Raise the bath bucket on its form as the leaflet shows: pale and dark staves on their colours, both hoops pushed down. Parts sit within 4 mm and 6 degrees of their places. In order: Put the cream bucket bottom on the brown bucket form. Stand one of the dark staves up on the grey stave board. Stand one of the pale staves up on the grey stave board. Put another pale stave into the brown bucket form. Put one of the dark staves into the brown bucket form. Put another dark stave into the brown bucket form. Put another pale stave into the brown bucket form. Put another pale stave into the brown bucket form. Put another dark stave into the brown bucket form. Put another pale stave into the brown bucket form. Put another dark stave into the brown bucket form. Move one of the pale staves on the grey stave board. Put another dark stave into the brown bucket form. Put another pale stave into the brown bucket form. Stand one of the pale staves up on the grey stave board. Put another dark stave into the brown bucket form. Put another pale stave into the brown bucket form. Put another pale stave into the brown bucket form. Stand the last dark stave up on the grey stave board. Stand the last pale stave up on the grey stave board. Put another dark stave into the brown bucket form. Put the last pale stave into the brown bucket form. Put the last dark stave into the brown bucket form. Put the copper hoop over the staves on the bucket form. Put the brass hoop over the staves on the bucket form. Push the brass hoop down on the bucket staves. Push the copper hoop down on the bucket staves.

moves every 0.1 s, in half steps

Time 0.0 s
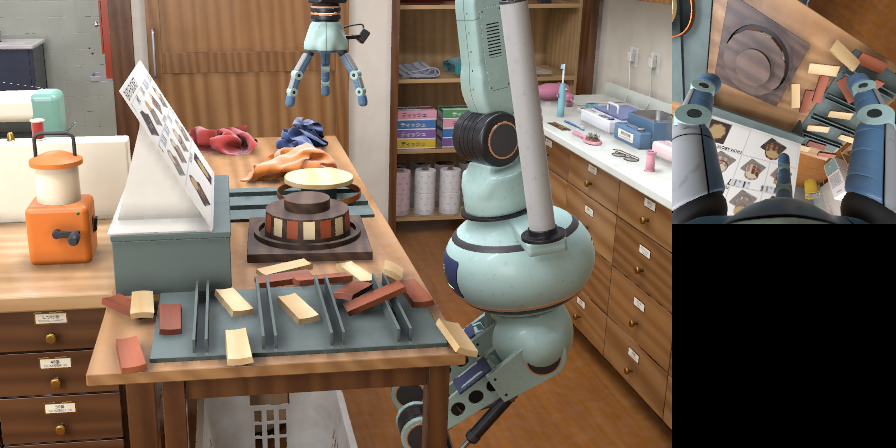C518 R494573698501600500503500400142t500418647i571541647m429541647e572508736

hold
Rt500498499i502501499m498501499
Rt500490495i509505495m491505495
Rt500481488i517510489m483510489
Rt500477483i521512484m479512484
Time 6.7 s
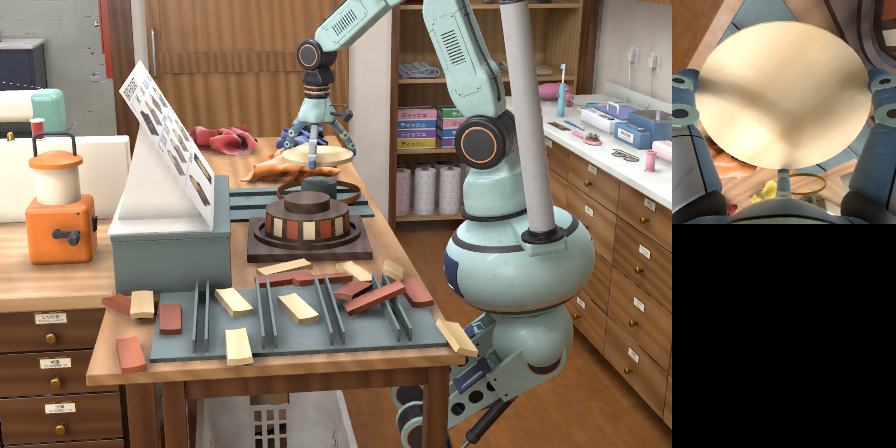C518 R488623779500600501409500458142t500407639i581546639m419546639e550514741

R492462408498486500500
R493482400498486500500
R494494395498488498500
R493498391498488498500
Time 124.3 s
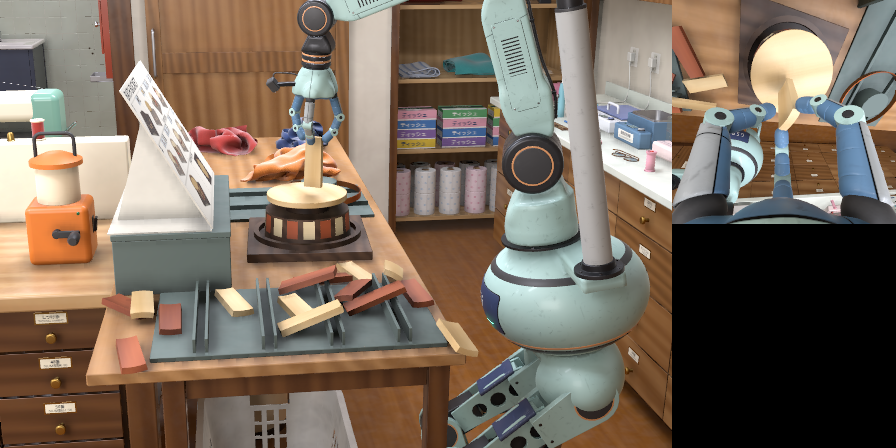C518 R489596709496599510527491596031t500481643i524510645m476510645e573510684

R532496526494566503500
R534498526494566503500
R533498524494566501500
R535496522494566499500
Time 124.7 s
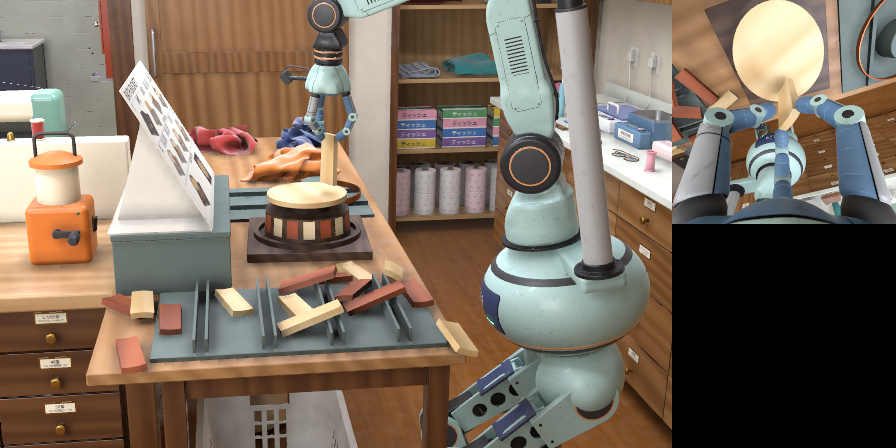C518 R496596715499600507570496571031t500481643i524510645m476510645e576510684

R536496519494566499500
R540496517496566501500
R543496514496566501500
R543500510496564499500
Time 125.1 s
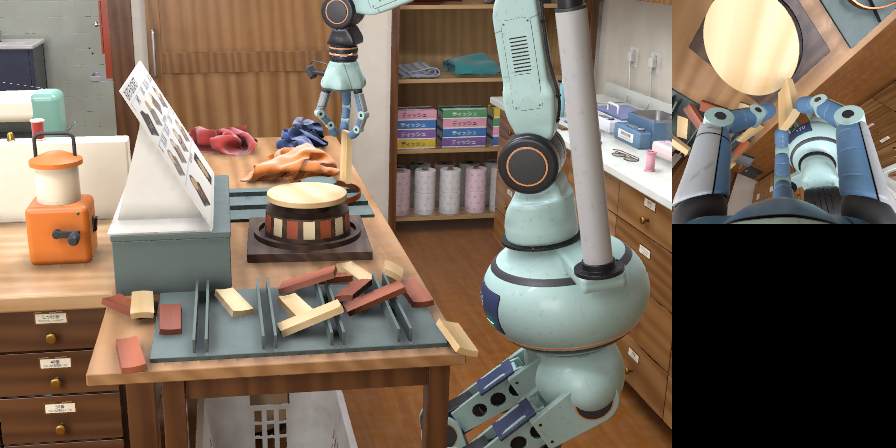C518 R505595718501600503595498530031t500481643i524510645m476510645e580509683

R536524507496550499500
R525554505498534498500
R511582502500518498500
R502596502
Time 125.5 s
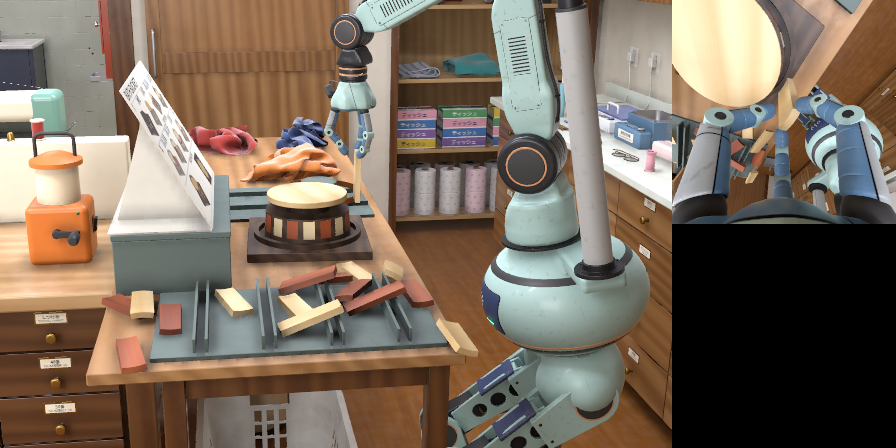C518 R509608719503600501600497507031t500481643i524510645m476510645e580509683

R498578500
R498550498m510498497
R496526499
R496514501
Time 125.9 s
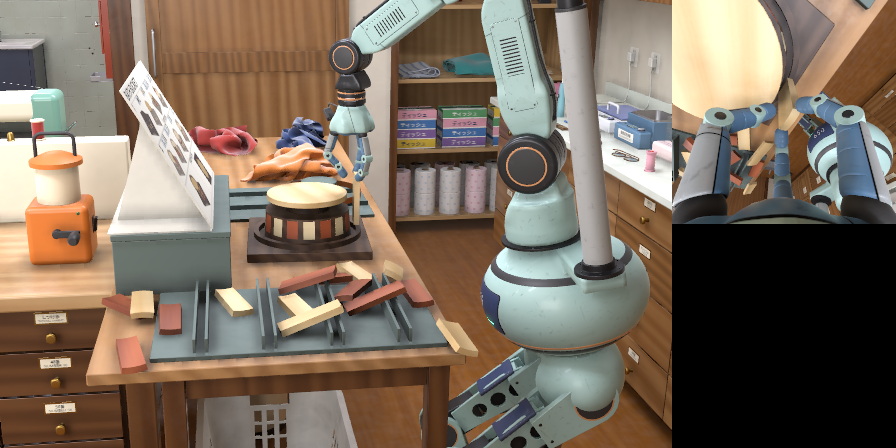C518 R509618719503600501600497508031t500481643i524510645m476510645e574510685

R498504500
hold
hold
hold
R498500500
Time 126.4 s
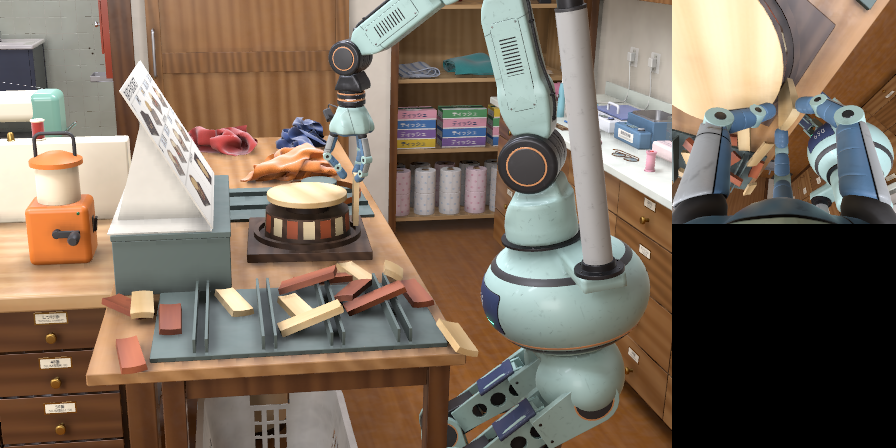C518 R509619719502600501600497508031t500481643i524510645m476510645e574510685

R496504499500500498500
R492506500501500496500
R490506500501500494500
R491506498501500494500
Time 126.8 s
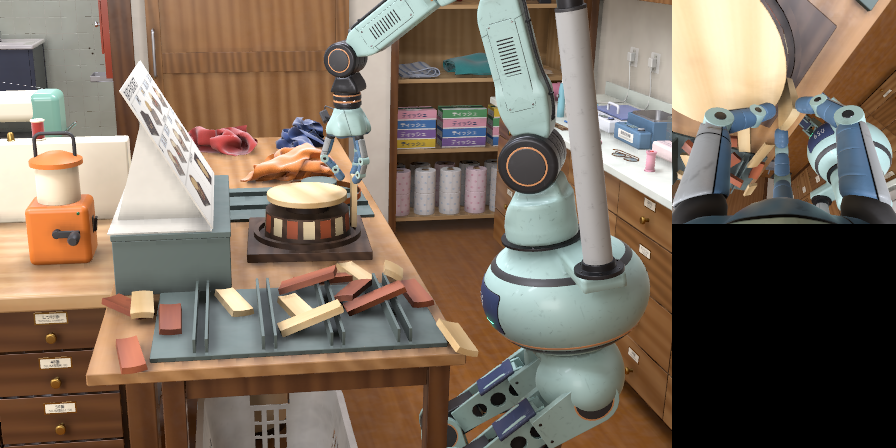C518 R507620719505600502600495508031t500481643i524510645m476510645e571511686

R489506498501500496500
R492506500500500498500
R494508499
R496508501
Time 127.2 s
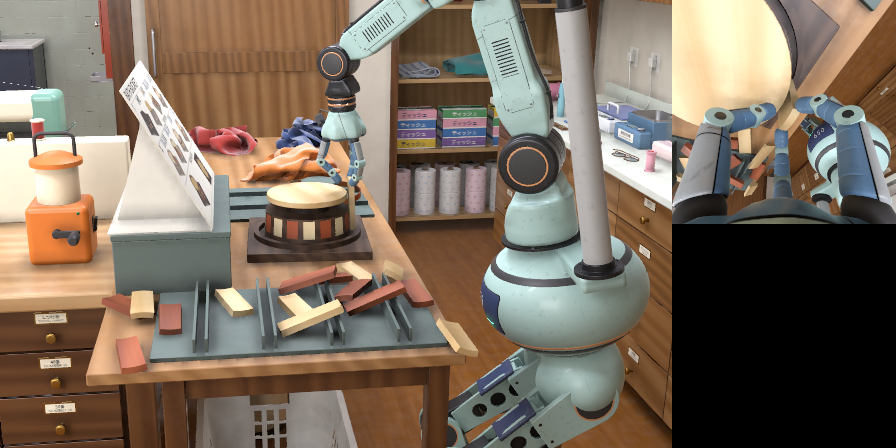C518 R506621718508600502599492508031t500481643i524510645m476510645e568512688

R498508500
R500508500
R500508500
R502508500
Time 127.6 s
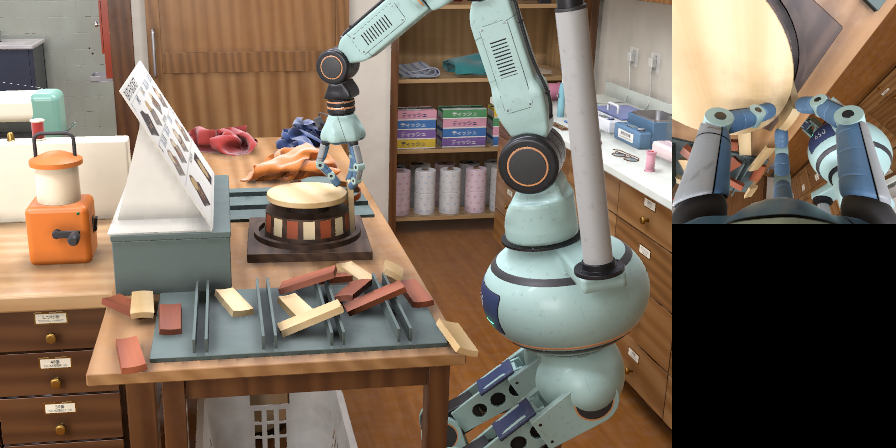C518 R505623718507600502599493508031t500481643i524510645m476510645e567512688

R502508500
R500508500
R500508500
R500500500
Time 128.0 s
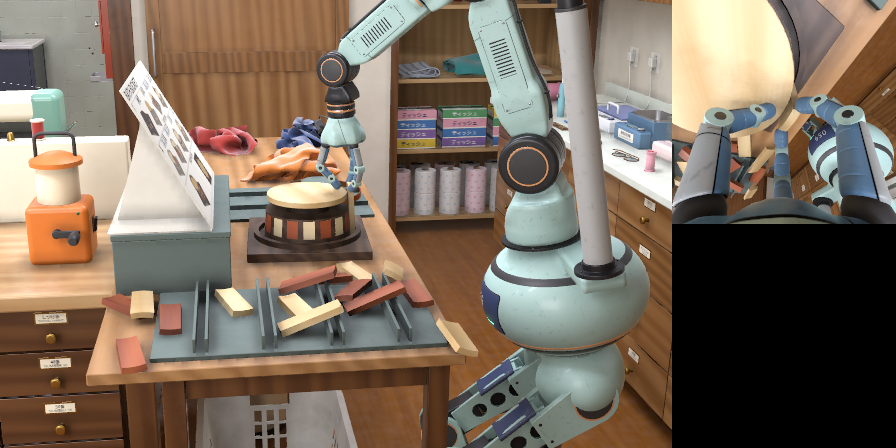C518 R505624718507600502599493508031t500481643i524509645m476510645e567512688

hold
hold
hold
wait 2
R496500501
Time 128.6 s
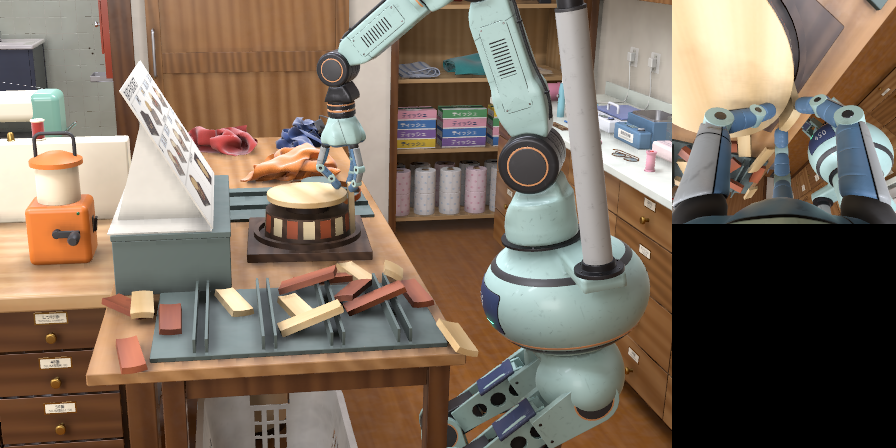C518 R505624718507600502599493508031t500481643i524509645m476510645e566512688

R494500499t500502500i488497496m512497496
R494500499t500498501i492499498m508499498
Rt500490502i501504500m500504500
R498498500t500484503i506507501m494507501
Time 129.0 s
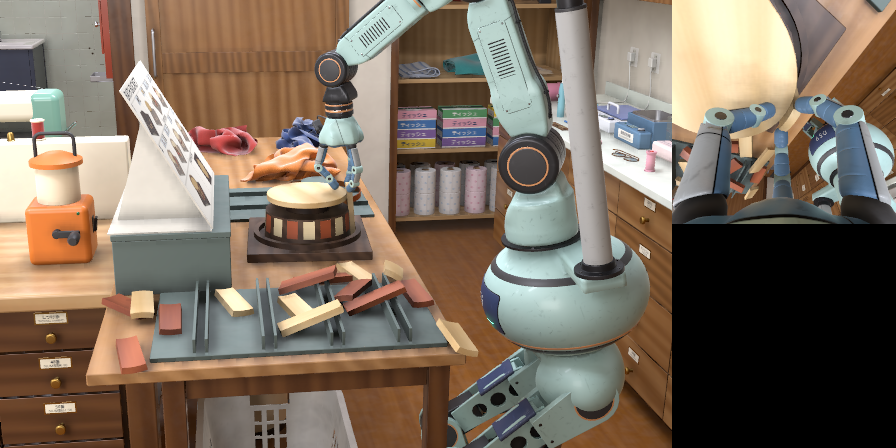C518 R504624718507600502599492508034t500478644i524510645m476510645e566513688

Ri507508501m494508501
Ri506506501m494506501
R500498500i503503501m497503501
R500490500m499500500
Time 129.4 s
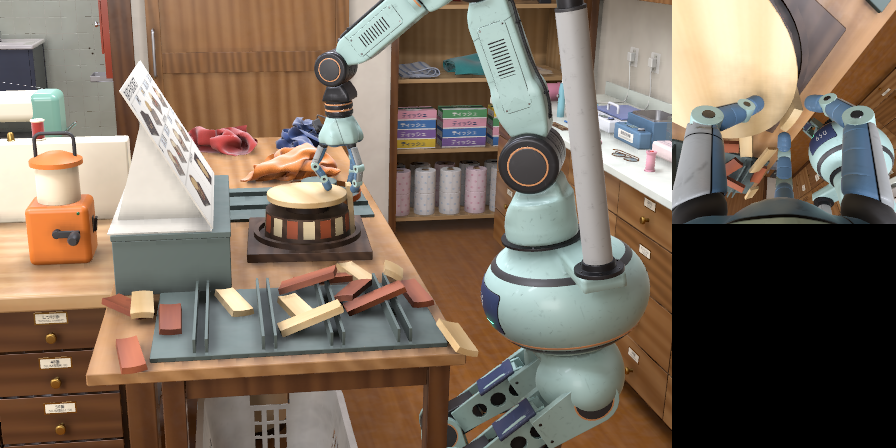C518 R504624718507600502599493508054t500466646i531518646m469518646e566513688

R500478500
R502466500i499500500
R502452500t500493500i505503500m495503500
R502426500t500481500i515509500m485509500
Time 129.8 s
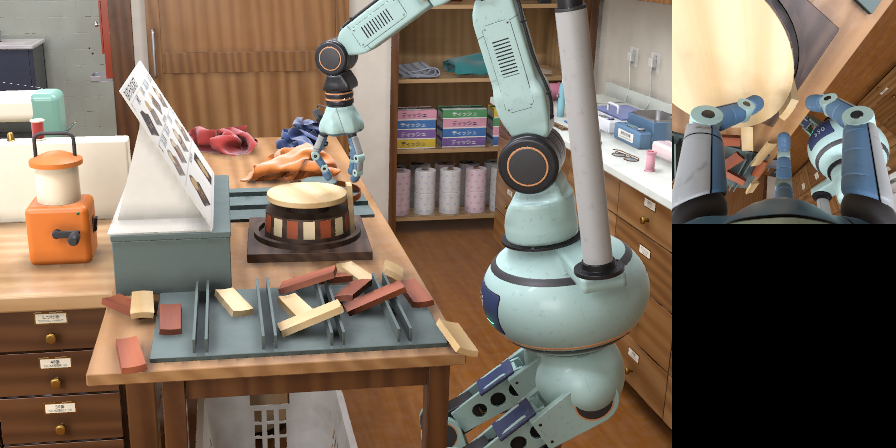C518 R504616718507600502599493508057t500464646i532518647m469518646e570511687

R500404500500500498500t500471500i525514500m475515500
R500388500t500465500i531518500m469518500
R498384498500498498500t500473500i524514500m475514500
R491402498500488498500t500487500i515508499
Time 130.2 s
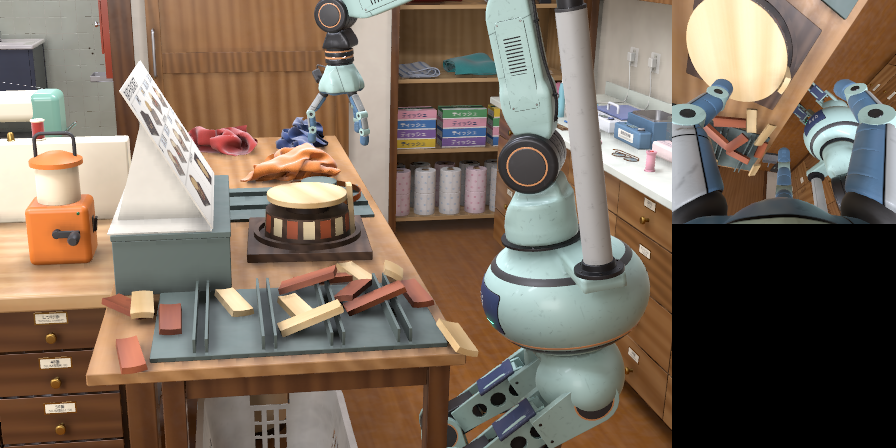C518 R504594718507600502599492509131t500426647i563537648m437537647e577509684

R481432498497474496500t500494499
R468476494497454496500
R459508490495438495500
R460520483495430495500t500500501
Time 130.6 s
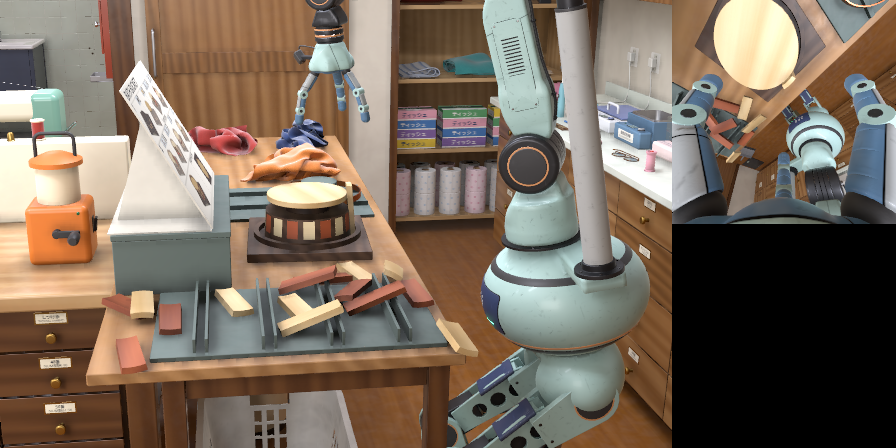C518 R498586717509600502591491539142t500420646i569539647m431539647e573510685

R466520480495430497500t500501501
R471518479493430497500t500501500
R475514476493430497500
R481514473493430497500
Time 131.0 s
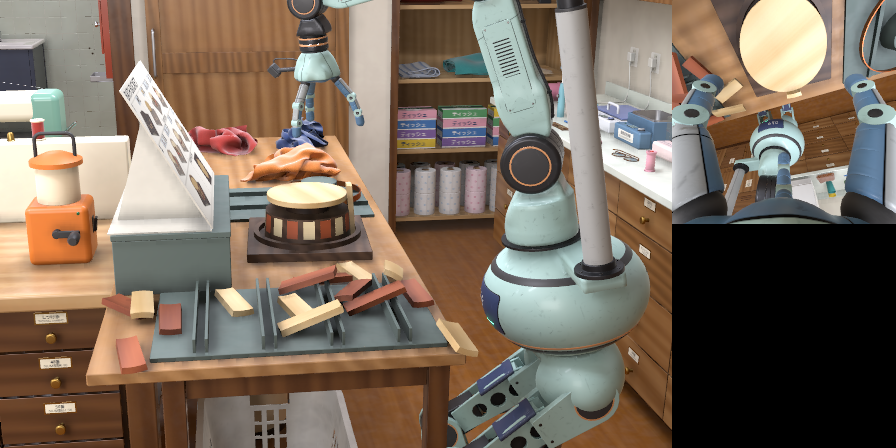C518 R492590712511599503559491581142t500421647i569539647m431539647e567512687

R484514472493430497500
R488514472493430497500
R490512471495430497500
R492510471495430497500
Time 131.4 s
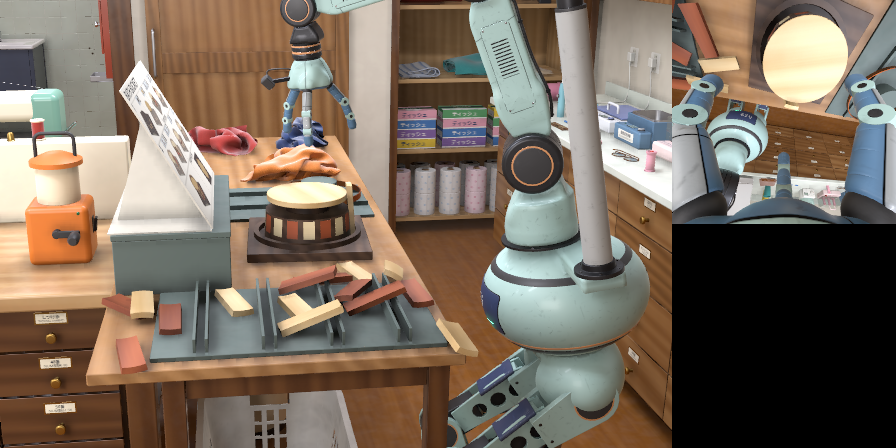C518 R489593706511599505510494599142t500421646i569539647m431539647e566513686

R494510469493428495500
R496508468493430495500
R498508468493430495500
R502506469493430497500
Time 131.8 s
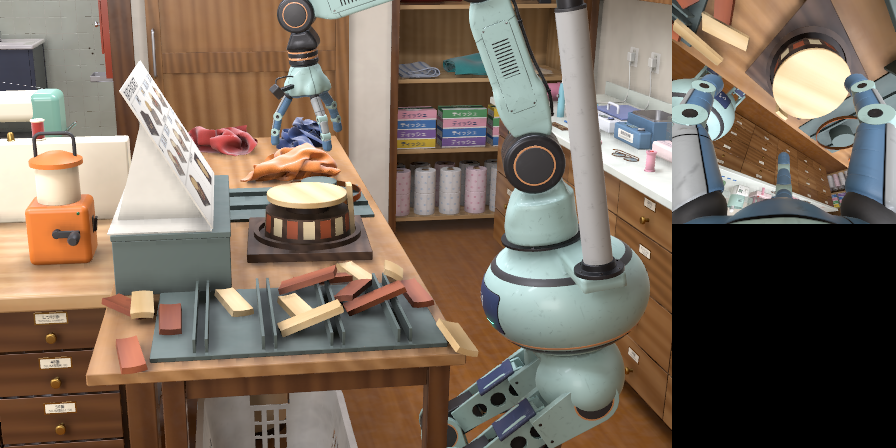C518 R488594699512599506457500590142t500421646i569539647m431539647e565513685

R502506469493430497500
R502504469493430495500
R500504469495430495500
R500504469495430495500
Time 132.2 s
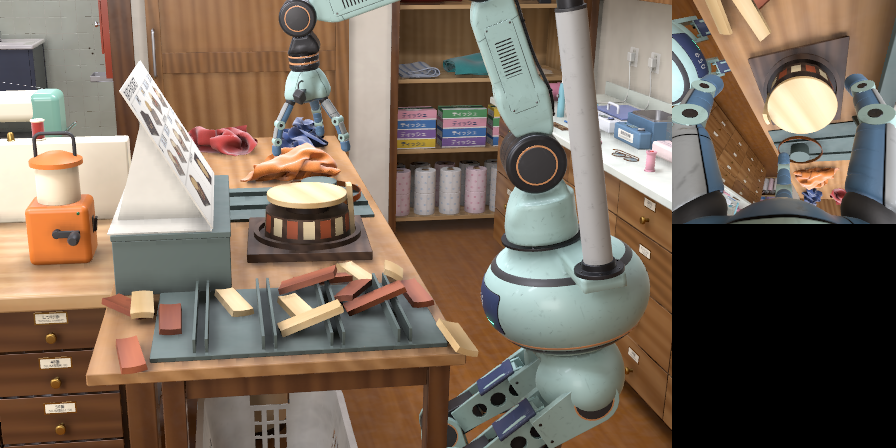C518 R488596693511599507417505556142t500421646i569539647m431539647e566512684

R502504469493430495500
R502502467493430495500
R500500467495430497500
R498500468495430497500
